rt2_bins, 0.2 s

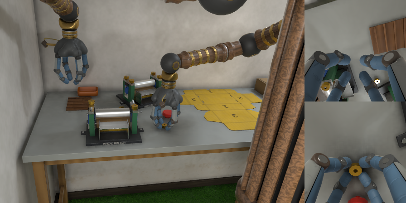R 435 193 18, 0 0 -100, 99 16 0, 29, tips 0 -25 179, 24 0 179, 0 24 179, -24 0 179. L 631 558 189, 1 0 -100, 94 35 1, 34, tips 0 26 178, 27 0 179, 0 -27 178, -26 0 179. Base. Camera -489 649 594, 84 -35 -41, -36 -93 6

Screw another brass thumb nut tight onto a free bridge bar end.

0 128 128 128 128 128 128 228 128 130 128 125 128 128 128 126 128 131 128 128 128 128 128 128 128 128 211 128 128 128 128 128 128 128 128 128 128 128 128 128 128 128
